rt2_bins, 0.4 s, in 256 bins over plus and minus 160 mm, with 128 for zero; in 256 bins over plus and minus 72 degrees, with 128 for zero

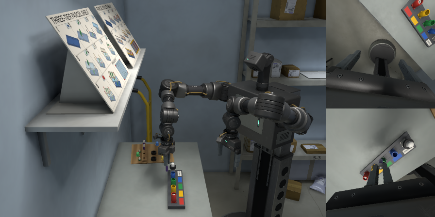R 557 -161 172, 0 0 -100, -86 -50 0, 13. L 369 117 286, 0 0 -100, 0 -100 0, 110. Base. Camera 1267 1041 1060, -46 -80 -37, -87 50 -1

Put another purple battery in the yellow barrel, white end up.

0 134 182 122 128 128 128 232 128 128 128 128 128 128 0 128 128 128
